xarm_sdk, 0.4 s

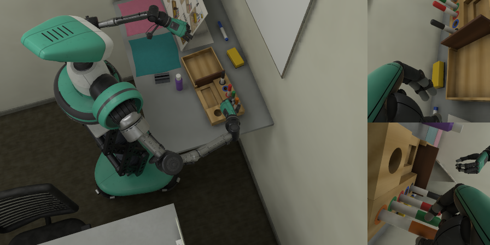R 508 -353 124, 88 22 -42, -24 97 0, 15, tips 15 25 124, 15 67 126, 7 43 67, -9 40 59, -21 38 55. L 534 69 178, 45 0 -89, -29 95 -14, 27, tips 15 -26 124, 24 -68 126, 6 -67 125, -10 -40 66, -21 -39 60. Base. Camera -141 -890 1761, 22 34 -92, 79 -61 -4
right.set_servo_cartesian([508.3, -353.4, 124.0, 179.8, 65.3, -166.1])
right.set_gripper_position(133)
right.move_thumb(14.8, 25.2, 124.4)
right.move_index(15.3, 67.3, 125.7)
right.move_middle(6.8, 43.0, 66.9)
right.move_ring(-9.2, 39.9, 59.3)
right.move_little(-20.8, 37.8, 55.3)
left.set_servo_cartesian([533.7, 68.8, 177.9, -170.9, 25.1, -159.0])
left.set_gripper_position(235)
left.move_thumb(14.9, -25.9, 124.4)
left.move_index(24.1, -67.6, 125.6)
left.move_middle(6.4, -67.3, 125.4)
left.move_ring(-10.1, -40.3, 66.1)
left.move_little(-21.0, -39.4, 59.7)
base.move(0.0, 0.0, 0.0)

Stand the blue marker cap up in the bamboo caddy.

right.set_servo_cartesian([493.6, -356.9, 164.9, 179.7, 65.4, -166.1])
right.set_gripper_position(147)
right.move_thumb(15.0, 24.5, 124.3)
right.move_index(15.2, 69.6, 125.6)
right.move_middle(5.8, 43.5, 72.9)
right.move_ring(-10.2, 40.4, 64.2)
right.move_little(-21.0, 37.9, 57.8)
left.set_servo_cartesian([533.7, 68.6, 177.8, -170.9, 25.1, -159.0])
left.set_gripper_position(234)
left.move_thumb(14.9, -26.0, 124.4)
left.move_index(24.5, -67.5, 125.8)
left.move_middle(6.4, -67.4, 125.4)
left.move_ring(-10.1, -40.2, 65.7)
left.move_little(-21.3, -38.6, 58.9)
base.move(0.2, 0.0, 0.0)
